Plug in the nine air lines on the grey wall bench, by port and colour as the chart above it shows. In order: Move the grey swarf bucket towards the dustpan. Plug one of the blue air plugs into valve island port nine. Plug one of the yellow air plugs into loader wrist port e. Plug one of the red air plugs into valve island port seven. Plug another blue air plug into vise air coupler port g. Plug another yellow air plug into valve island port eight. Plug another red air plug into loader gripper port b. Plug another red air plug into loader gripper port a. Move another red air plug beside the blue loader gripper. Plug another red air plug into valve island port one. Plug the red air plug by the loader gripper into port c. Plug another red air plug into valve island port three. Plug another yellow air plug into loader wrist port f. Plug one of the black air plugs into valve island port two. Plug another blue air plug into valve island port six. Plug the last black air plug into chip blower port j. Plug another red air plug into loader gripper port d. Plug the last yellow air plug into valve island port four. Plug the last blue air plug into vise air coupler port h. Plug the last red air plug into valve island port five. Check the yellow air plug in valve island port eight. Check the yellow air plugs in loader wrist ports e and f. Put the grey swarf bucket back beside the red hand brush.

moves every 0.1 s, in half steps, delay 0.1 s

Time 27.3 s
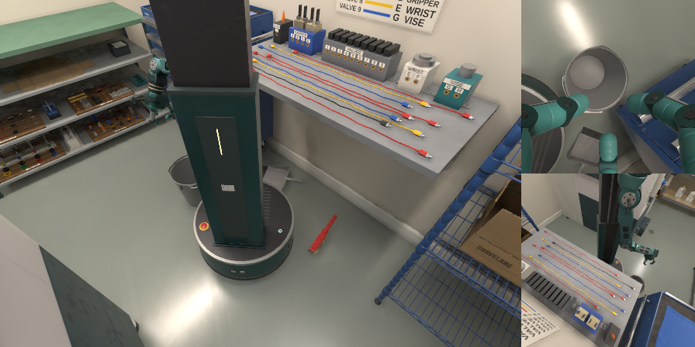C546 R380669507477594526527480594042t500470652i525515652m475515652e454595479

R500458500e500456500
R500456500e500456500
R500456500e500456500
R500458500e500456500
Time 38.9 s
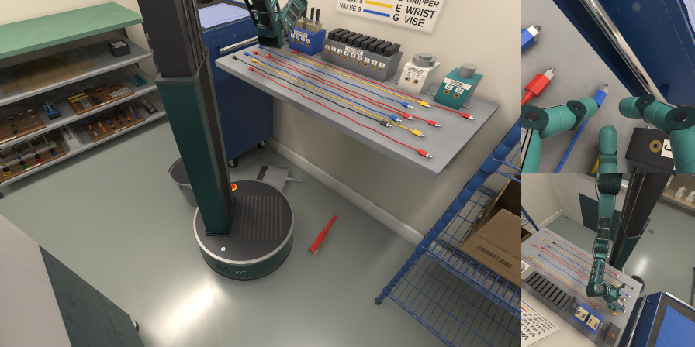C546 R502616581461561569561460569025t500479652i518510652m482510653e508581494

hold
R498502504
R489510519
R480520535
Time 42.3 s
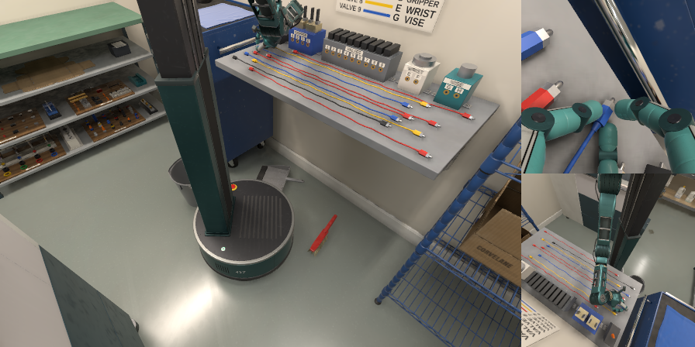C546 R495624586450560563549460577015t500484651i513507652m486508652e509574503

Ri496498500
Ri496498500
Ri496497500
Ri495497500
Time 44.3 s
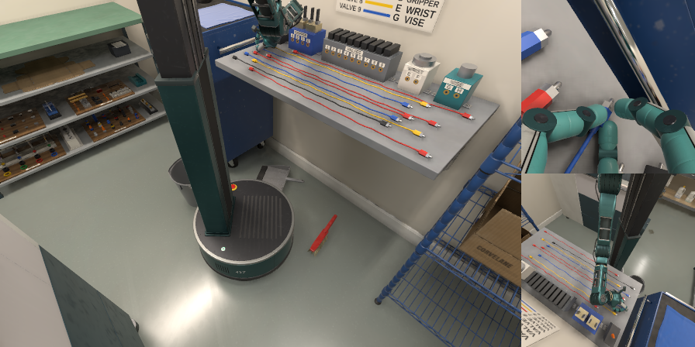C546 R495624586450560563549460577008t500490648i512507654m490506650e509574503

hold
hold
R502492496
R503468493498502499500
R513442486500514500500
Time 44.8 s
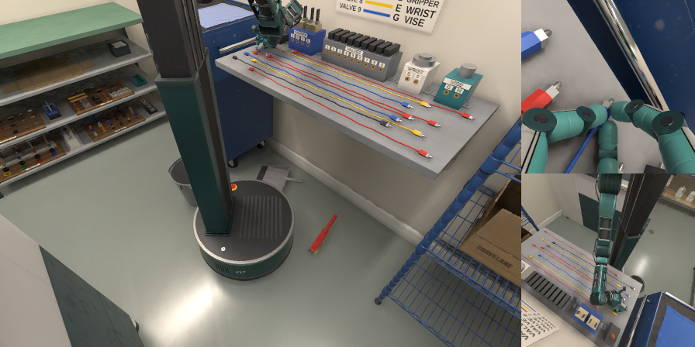C546 R495623586450561562549460578006t500490648i510506653m490506650e509575502

R523430471500528500500
R534430452502540501500
R543434442504550502500
R546436439504554502500
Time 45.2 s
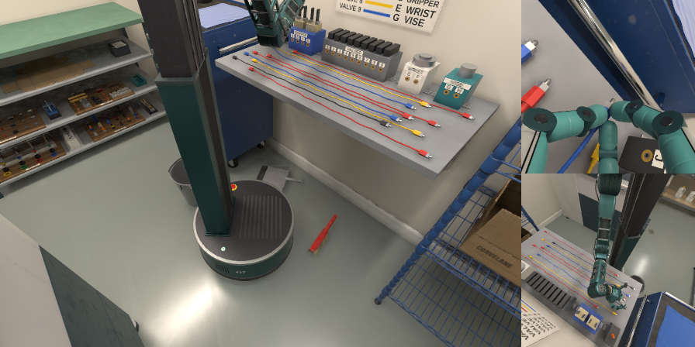C546 R500611581462561570561460568006t500490648i510506653m490506650e507581493

R550436439503554503500
R558440431503554503500
R566452422504554502500
R577470413506548502500
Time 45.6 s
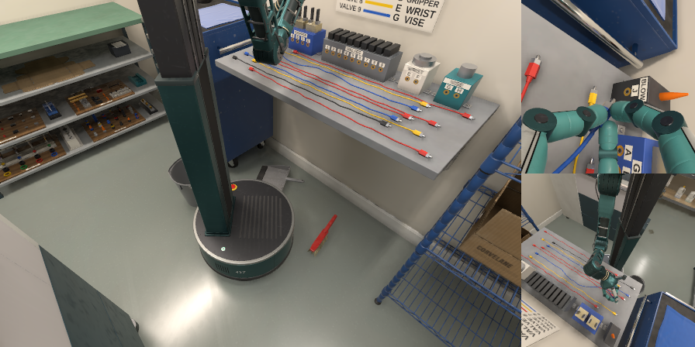C546 R513596566494559581584460535006t500490648i510506653m490506650e504591475

R584490406508540501500
R590504404508534501500
R590512404509532500500
R589514406507532499500
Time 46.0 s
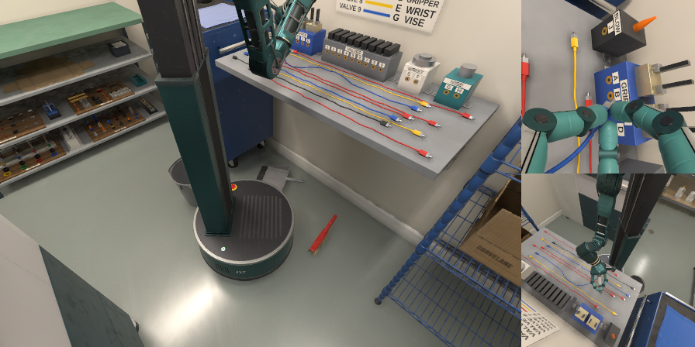C546 R531594547516555582591460509006t500490648i510506653m490506650e500594460

R588516403506532496500
R590514404506532496500
R590514404506530496500
R592514405504530495500
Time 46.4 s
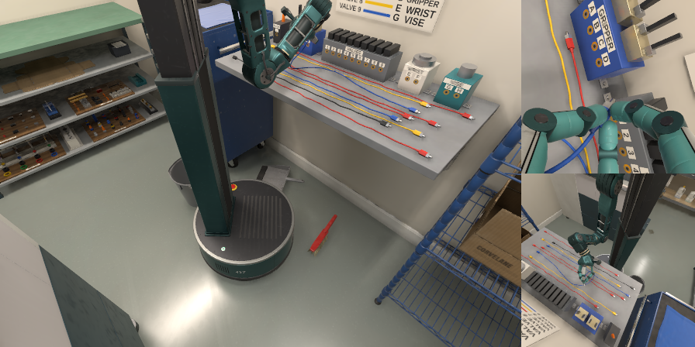C546 R547597530533551580590459489006t500490648i510506653m490506650e496595454

R591516406502532494500
R591514406501532494500
R589514406500530496500
R591514406497528497500
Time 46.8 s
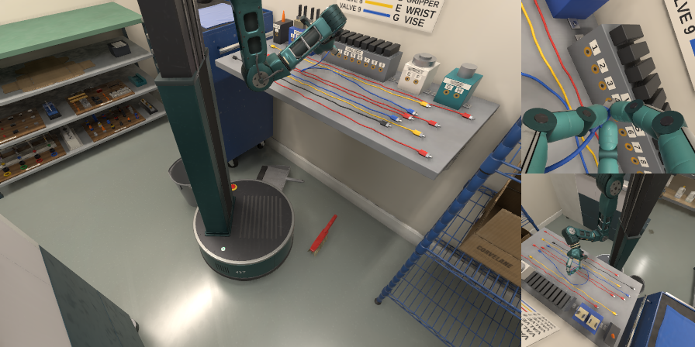C546 R566599510550547572585457469006t500490648i510506653m490506650e495595451

R593518412494526499500
R587526429489522506500
R581534450486518512500
R568538468487514516500
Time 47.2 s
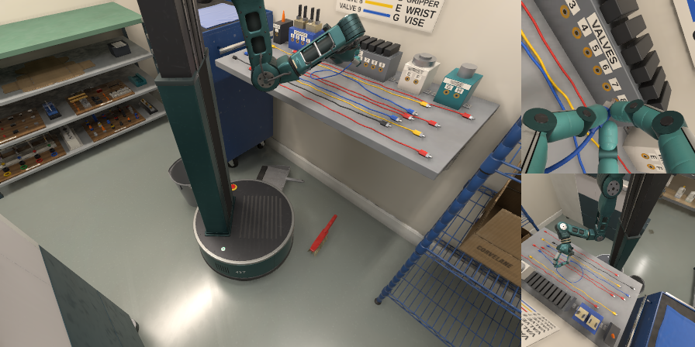C546 R585603492562550561578456457006t500490648i510506653m490506650e503595449

R558538482486510518500
R551534494488508517500
R547530503491508511500
R540524513495506507500
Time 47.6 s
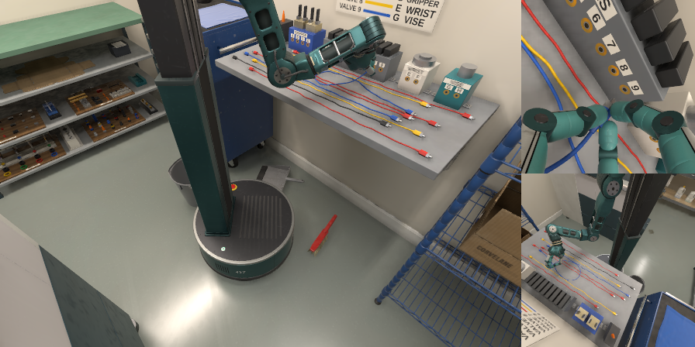C546 R599612487559563550580461454006t500490648i510506653m490506650e517591450

R531518520
R518510514
hold
hold
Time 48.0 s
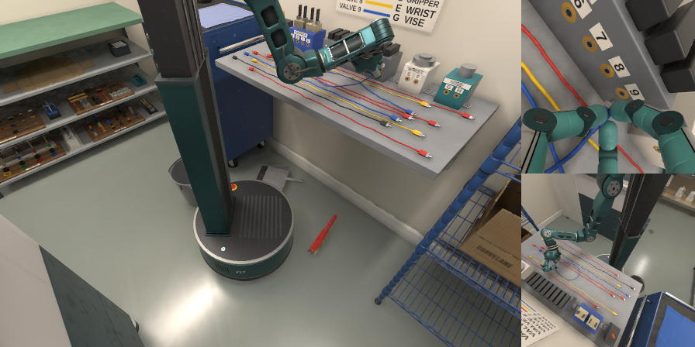C546 R604615490559565548580462453006t500490648i510506653m490506650e521590451

hold
hold
hold
R498498499
hold
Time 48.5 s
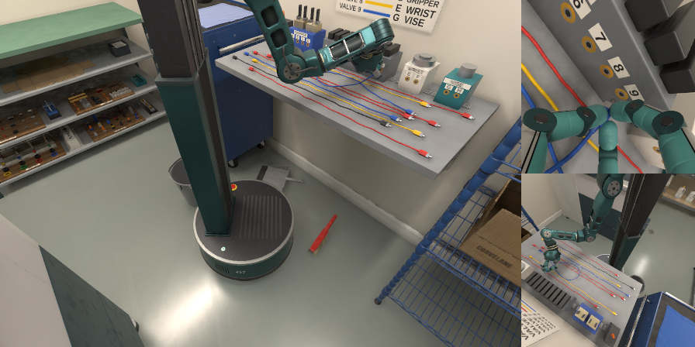C546 R604615490559565548580462453006t500490648i510506653m490506650e521590451

R498500499
hold
hold
R507498503499502502500
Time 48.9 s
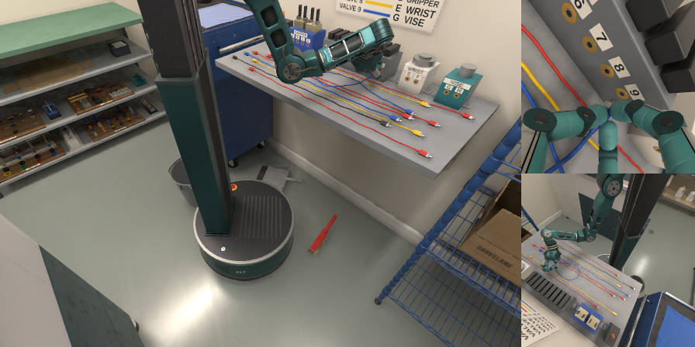C546 R604615490559565548580462453006t500490648i510506653m490506650e521590451

R515496506496504505500
R518496510
R515498511499502502500
R514500513500502500500
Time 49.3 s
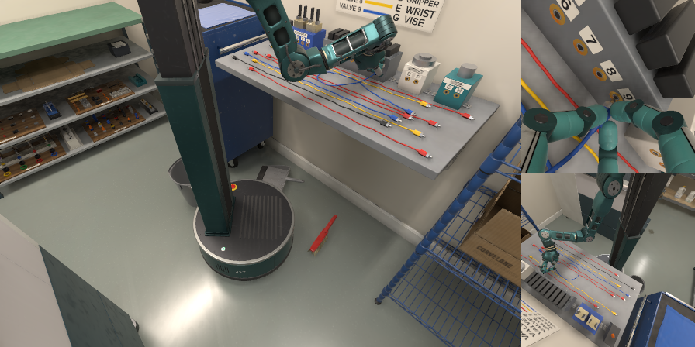C546 R606614491558567546580463452006t500490648i510506653m490506650e523589452

R515500515
R520498520
R524498521
R524498519
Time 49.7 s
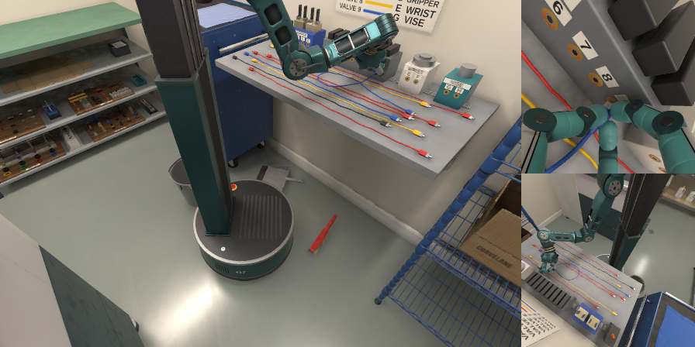C546 R608614493558568545580464452005t500490648i510506653m490506650e525588453

R518500514i500500501
R511500509i503502503
R507500505i505503504
R502502501i507504504
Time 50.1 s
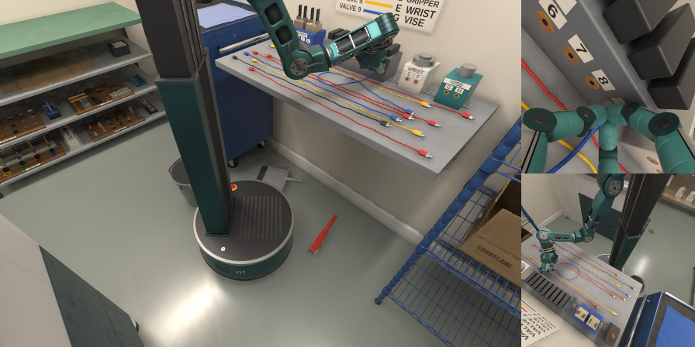C546 R608614493559567545579463452003t500490648i507504652m490506650e526587453

R497502497i509505504
R497502497i509505503
hold
hold
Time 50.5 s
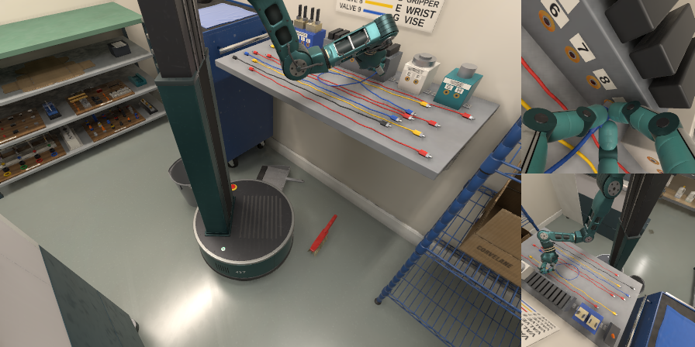C546 R608614493559567546579463452004t500490648i508505653m490506650e525588453

R498500495t500511494i500500499m517490489
Rt500499500i499500500m501500500
R496500494i501500500m499500500
R494498493t500498500i502501501m498501500
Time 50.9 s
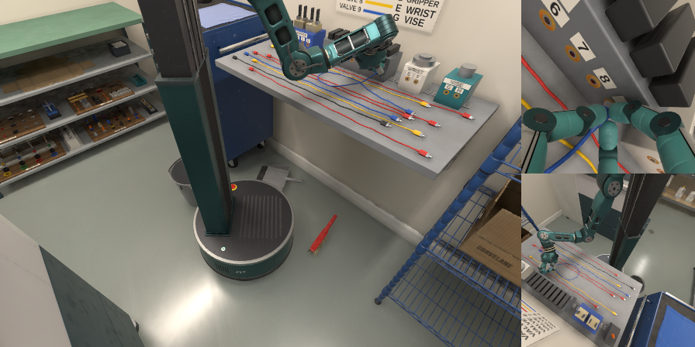C546 R608614493559566546579463452006t500489649i508505653m489506651e524588452

R490486489
R484472482t500498500i503502500m497501500
R475462463505502493500t500493502i507504500m495503501
R472462444507506488500i509505499
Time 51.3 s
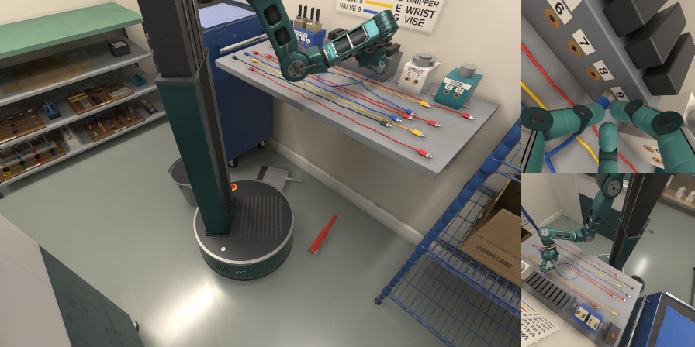C546 R604609489560566546579462451013t500486649i512507653m486508651e522589451

R495474421505522493500t500494502i507504499m496502501
R525488408498540504500t500497502m498501501
R546500409498550506500m498501501
R553506418500552500500t500499501
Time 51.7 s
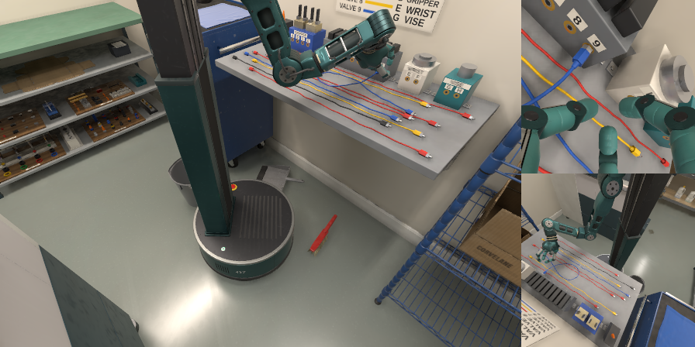C546 R608606471570564531564462434025t500480652i518511652m483510652e519590447

R557510429502554496500
R559512434500554496500
R561514439499552493500
R558522447499546493500
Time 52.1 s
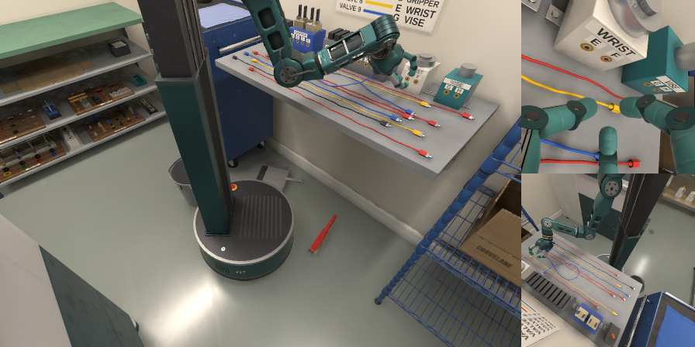C546 R618608458577563507539461416026t500479652i519511652m482510652e520590446

R541536465500530496500
R522544485499516497500
R506532496
hold
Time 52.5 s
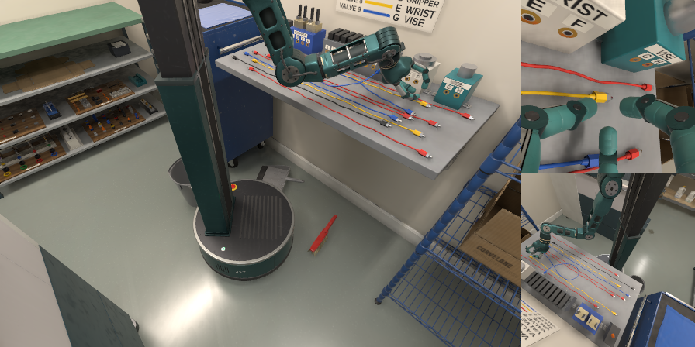C546 R626616451579561491521460411026t500479652i519511652m482510652e520590446

hold
hold
R522510501
R541518500
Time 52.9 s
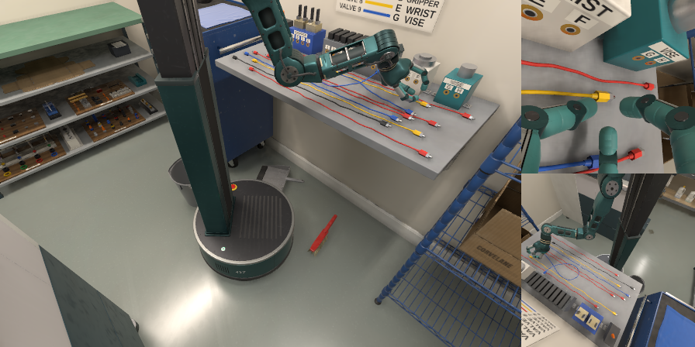C546 R627616451579560491521460411026t500479652i519511652m482510652e521589446

R548524499
R540526498
R523526497
R507522499
